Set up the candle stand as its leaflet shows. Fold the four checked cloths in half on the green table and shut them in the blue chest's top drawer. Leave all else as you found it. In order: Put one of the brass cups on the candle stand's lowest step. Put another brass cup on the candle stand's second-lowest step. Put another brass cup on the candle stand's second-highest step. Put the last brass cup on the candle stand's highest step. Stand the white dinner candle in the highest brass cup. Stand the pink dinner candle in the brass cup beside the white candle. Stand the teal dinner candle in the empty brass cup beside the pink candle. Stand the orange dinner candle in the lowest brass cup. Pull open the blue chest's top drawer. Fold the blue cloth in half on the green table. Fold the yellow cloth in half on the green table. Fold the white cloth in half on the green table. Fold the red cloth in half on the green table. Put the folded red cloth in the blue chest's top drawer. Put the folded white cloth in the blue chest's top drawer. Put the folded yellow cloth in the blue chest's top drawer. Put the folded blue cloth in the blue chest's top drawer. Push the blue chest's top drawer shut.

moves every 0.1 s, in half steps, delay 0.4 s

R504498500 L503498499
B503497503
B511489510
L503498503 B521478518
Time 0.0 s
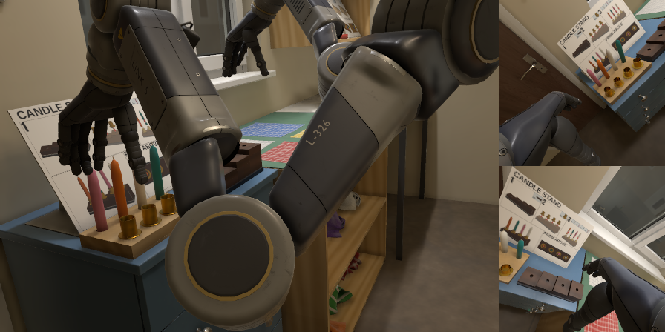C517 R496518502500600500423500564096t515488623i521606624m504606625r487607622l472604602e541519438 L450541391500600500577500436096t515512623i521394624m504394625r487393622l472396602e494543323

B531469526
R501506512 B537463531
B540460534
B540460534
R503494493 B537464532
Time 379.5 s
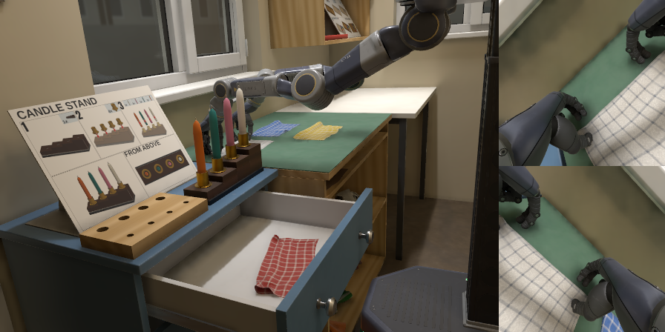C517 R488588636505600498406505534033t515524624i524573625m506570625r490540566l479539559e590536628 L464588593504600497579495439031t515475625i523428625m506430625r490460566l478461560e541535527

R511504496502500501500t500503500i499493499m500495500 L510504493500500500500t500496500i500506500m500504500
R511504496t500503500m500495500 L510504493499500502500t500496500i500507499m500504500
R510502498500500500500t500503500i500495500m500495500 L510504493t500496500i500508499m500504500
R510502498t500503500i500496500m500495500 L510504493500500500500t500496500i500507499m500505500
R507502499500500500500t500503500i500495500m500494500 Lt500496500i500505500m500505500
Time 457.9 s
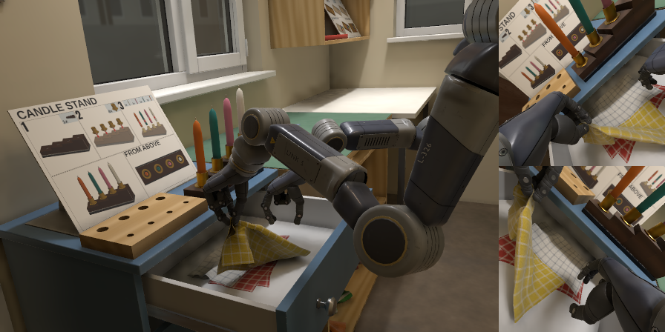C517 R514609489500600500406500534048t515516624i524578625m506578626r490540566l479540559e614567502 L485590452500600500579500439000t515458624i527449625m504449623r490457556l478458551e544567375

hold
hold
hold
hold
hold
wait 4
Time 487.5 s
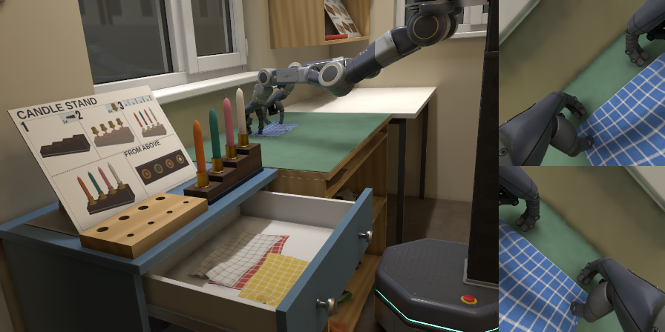C517 R523588703506600497408507537040t515519625i524574625m506574625r490540566l479540559e623532688 L499588662506600496581493441040t515481624i524426625m506426625r490460566l479461560e570535589

R508502497t500505500m500495500 L507502494t500494500i500505500m500505500
R508502497500500500500t500505500i500495500m500495500 Lt500495500i500505500m500505500
R508502497499500502500t500504500i500495500m500495500 L507502494500500500500t500496500m500505500
R508502497501500503500t500505500i500495500m500495500 L507502494502500501500t500496500i500506500m500505500
R508502497t500504500i500494500m500495500 Lt500496500i500506500m500505500
Rt500504500i500494500m500495500 L504502495501500503500t500496500i499506500m500505500
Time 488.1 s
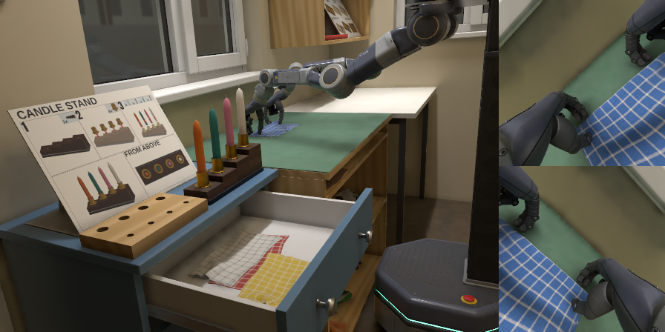C517 R523588703505600498407505538030t515525625i524572625m506569625r490540566l479540559e624533688 L500588662504600497581495441029t515474624i524430625m506431625r490460566l479461560e570537588

R507502499502500501500t500505500i500494500m500495500 L506502496t500496500i499507500m500505500
Rt500505500i500493499m500495500 L507502494t500496500i500507500m500505500
R508502497499500502500t500505500i499492499m500495500 L507502494500500500500t500495500i500508499m500505500
R508502497499500502500t500505500i499493500m500495500 L504502495501500503500t499495500i500509499m500506500
Rt500505500i500495500m500495500 L503502497t499495500i499508499m500506500
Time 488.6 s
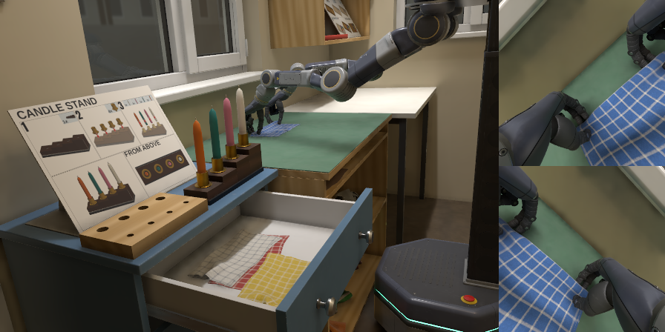C517 R524588702503600499407503538017t515532625i524566626m506560625r490540566l479540559e625535689 L500588661502600499581497441015t515468625i524436626m506439625r490460566l479461560e570539586

Rt500505500i500494500m500495500 Lt499494499i499508499m500507499
Rt500507500i500494500m500494500 Lt500493499i499509498m500508498
Rt500504499i500494499m500493499 Lt500491497i499506498m500505497
Rt500503498i499492498m500495498 Lt501479493i497511496m499510495r500500498l500499498
Rt501512496i498494498m499494496 Lt503469486i495515493m498514491r500500497l501500497
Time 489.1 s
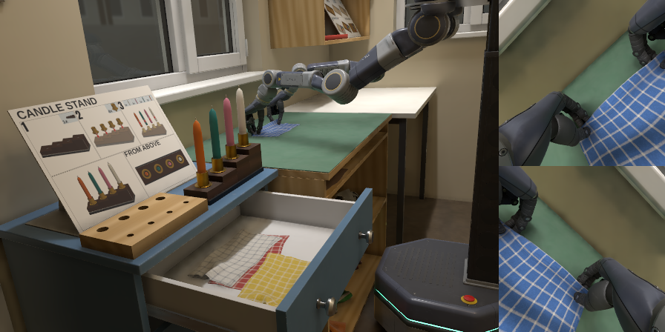C517 R525588702501600499407502538003t515538625i524557626m506554626r490540566l479540559e627537690 L501588661501600499581499441005t515464625i525444627m506445627r490460566l479461560e571541584

Rt502525491i497490496m499490494r500501498l500500498 Lt503466484i495517493m498516491r500500497l501500497
Rt504535485i496486493m498485491r500500497 Li495517492r500500497l501499497
Rt504537482i495484492m498483490r500500497l501500497 Li498518492r500500497l501500498
Rt504536483i494485493r500500497 Lr500500497l500500498
Ri493487494r500500497l501500498 Lr500500497l500500498
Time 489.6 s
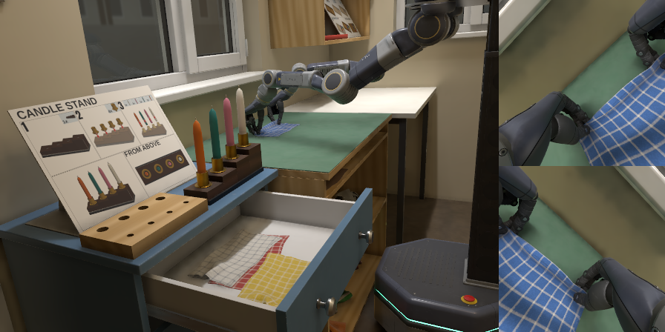C517 R525588702501600499407502537000t515536626i524552626m507551626r490540566l479540559e627537690 L501588661501600499581499441000t516462625i524448626m507449626r490460564l479461558e571541584

Rt505535483i495485493r500500497l500500498 Ll500500498
Rr500500497l500500498 Lr500499497l500499498
Rl500500498
Rr500501498l500501498 Ll500499499
Rr500501498l500501498 Lr499499499l500499499
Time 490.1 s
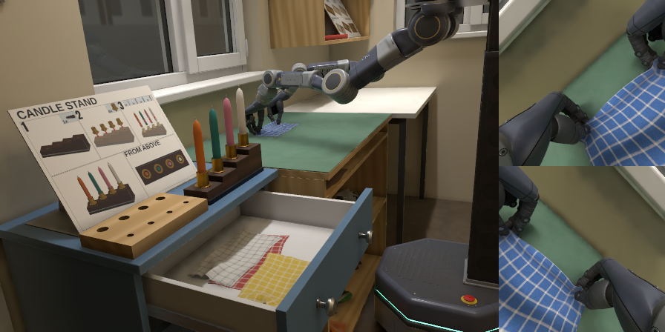C517 R524588702501600499407502538000t514539625i521552626m505550626r490540561l479540556e627537690 L501588661501600499581499441000t516462625i523447626m505452625r490460560l479460554e571541584

R503502503 L500500496
R503498503r499501499l500501499 L500498496r499499499l500499499
R504496502 L500494496i496519492r500498499
R504492502r500501499 L500492496
R505490504r500502499 L500490496500500500500
R505488504 L502488496t502467484m499514492
R504486502 L502486496m499513492
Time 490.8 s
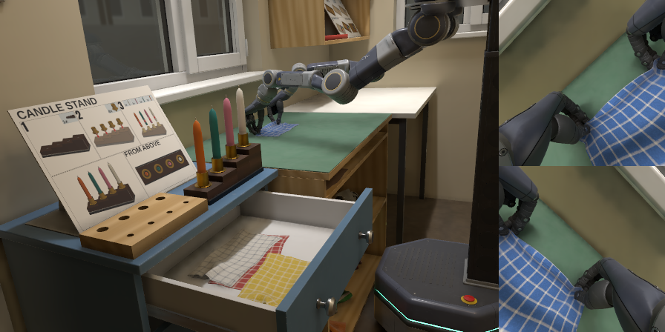C517 R524588702502600499407502537000t515540625i522552626m505550626r490541557l479541552e627537690 L501588661501600499581499441000t516461625i523447626m505451625r490458556l478458551e571541584

R504482502502498501500 L502484496
R506472501 L502472495
R509458500 L505458493502502501500
R510446498502498501500e504482517 L508446492501504503500
R511438496501496503500 L510440491m498513492
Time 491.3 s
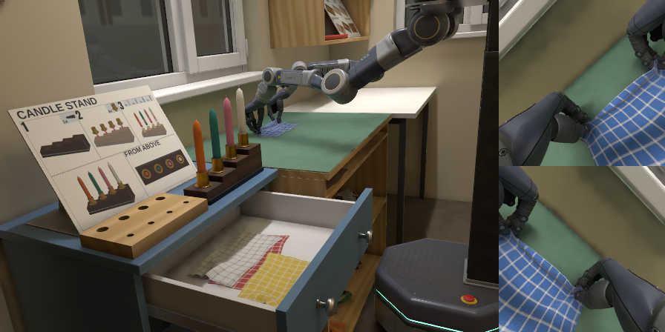C517 R525586702502600499407502538000t515540625i522552626m505550626r490543556l478542551e627537690 L501586661501600499581498441000t518459625i525447626m506453624r490457556l478458551e571541584

R515438496 L514438489500504500500e487486490
R520438494500498500500 L517440486500504500500e487488485
R527444488500498500500 L523444482
R536450483 L532448477i493521491
R543456482 L541454476
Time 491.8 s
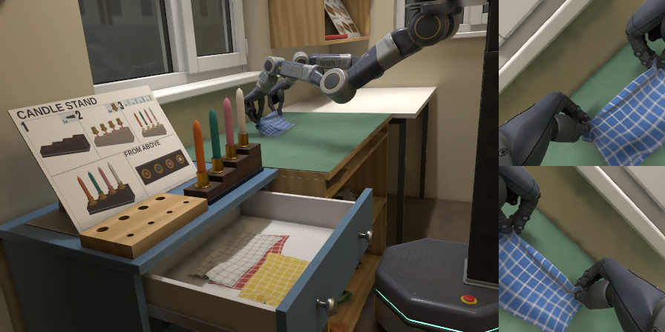C517 R526574701500600500406500535000t515540625i522552626m505550626r490543556l478542551e629534694 L503574660500600500580500440000t518458625i525446627m506454624r490457556l478458551e569540582

R546458479 L544460474t500469484
R486514507500500500500 L503498499500500500500t499469484m499508495
hold
R489512506
hold
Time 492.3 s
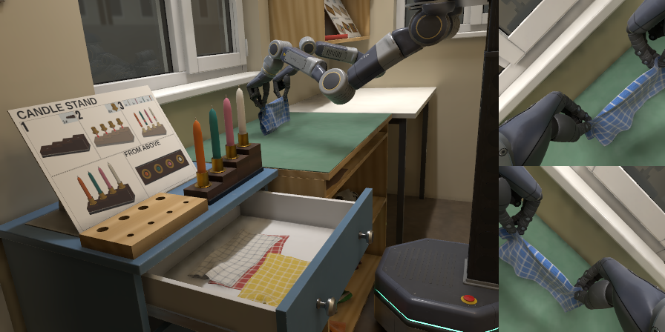C517 R534560697499600500406500534000t515540625i522552626m505550626r490543556l478542551e633534698 L508562656500600500579501439000t520457624i528446627m506458622r490457556l478458551e568540578

Lt503476487m500501499
Lt503479488i490519492
hold
hold
hold
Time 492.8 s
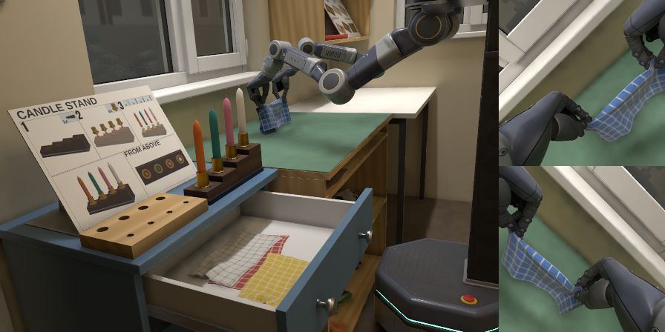C517 R531562697500600500406500534000t515540625i522552626m505550626r490543556l478542551e632534697 L508562657500600500579500439000t516449621i529447626m505464618r490457556l478458551e568540578

hold
hold
hold
L500498496
hold
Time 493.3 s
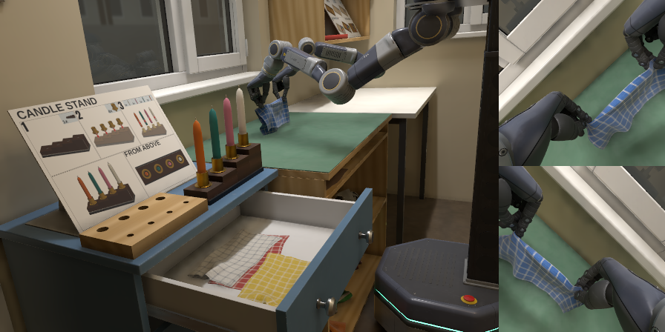C517 R531562697499600500406500534000t515540625i522552626m505550626r490543556l478542551e632534697 L508562657500600501579500439000t515447621i527447626m505463618r490457556l478458551e568540578

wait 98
R505496502 L502496496
R506492501 L504490495
R510484498 L508482492
R515478496 L511478490
R520476494 L519476487
R525478489503500499500 L524478484
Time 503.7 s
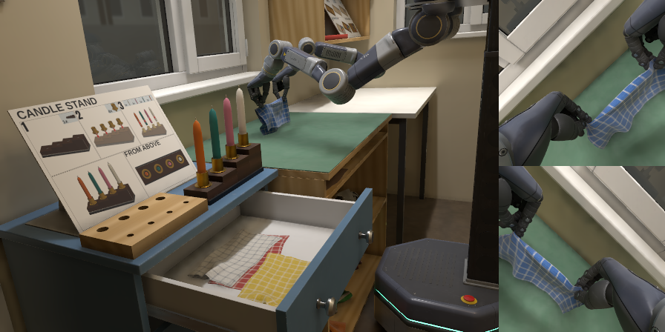C517 R532562697499600500406500534000t515540625i522552626m505550626r490543556l478542551e632534697 L509562657500600501579500439000t515447621i527447626m505463618r490457556l478458551e568540578

R530486487 L528486482498502499500
R533492484e516506509 L530492481
R533496484 L533494480
R533496484 L533496480
R535498485 L531498479
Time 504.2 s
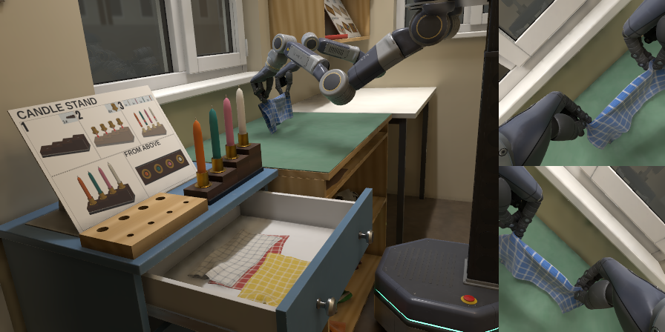C517 R535557695499600500406499534000t515540625i522552626m505550626r490543556l478542551e633534699 L513557655500600501579501439000t515447621i527448626m505463618r490457556l478458551e568541577

R533498484 L531498479
R532498486 L531496479
R534496487 L533496480
R535496485 L533496480
R533498484 L530498481
